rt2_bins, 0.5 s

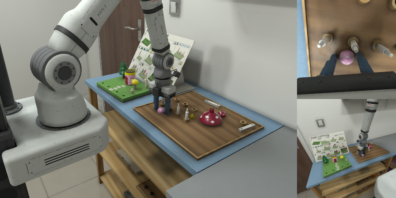R 489 41 821, 0 0 -100, 19 -98 0, 50. Base. Camera -125 -709 1342, 53 73 -44, 81 -58 1

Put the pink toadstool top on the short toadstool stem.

0 128 128 128 128 128 127 255 128 128 128
